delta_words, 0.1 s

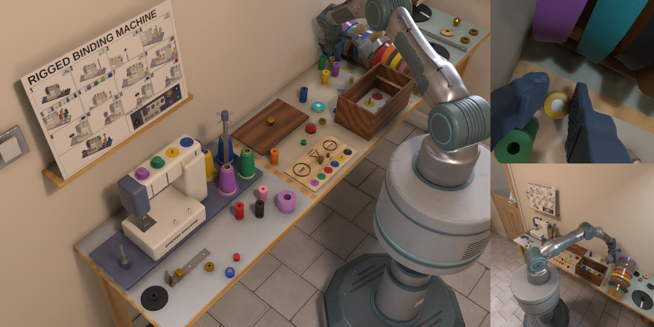R 365 1304 1761, 24 93 29, 83 -4 -55, 25. Base. Camera 1341, 0 74 68, 100 0 0

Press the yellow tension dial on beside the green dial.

R left 3 up 38 near 15 tipaway 1 tipleft 1 close 12 B500500500
